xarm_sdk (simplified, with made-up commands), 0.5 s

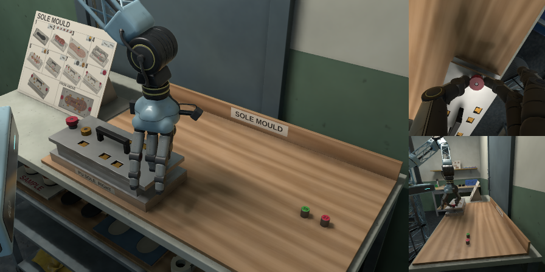R 476 178 118, 1 -1 -100, -55 -83 0, 26, tips 0 -26 176, 30 95 176, 0 23 178, -30 95 176. Base. Camera 315 -640 729, 26 79 -55, 95 -32 0
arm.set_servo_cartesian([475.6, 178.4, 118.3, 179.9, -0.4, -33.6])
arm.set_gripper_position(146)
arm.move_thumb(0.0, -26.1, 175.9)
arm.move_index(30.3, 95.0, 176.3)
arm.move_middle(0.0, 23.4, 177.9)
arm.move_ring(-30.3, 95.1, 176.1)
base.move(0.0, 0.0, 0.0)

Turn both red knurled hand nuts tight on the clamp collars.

arm.set_servo_cartesian([472.9, 178.8, 117.3, 179.9, -0.2, -39.9])
arm.set_gripper_position(70)
arm.move_thumb(0.0, -23.7, 174.9)
arm.move_index(30.3, 95.5, 176.0)
arm.move_middle(0.0, 18.2, 176.8)
arm.move_ring(-30.3, 95.2, 176.0)
base.move(-0.3, 0.1, 0.0)
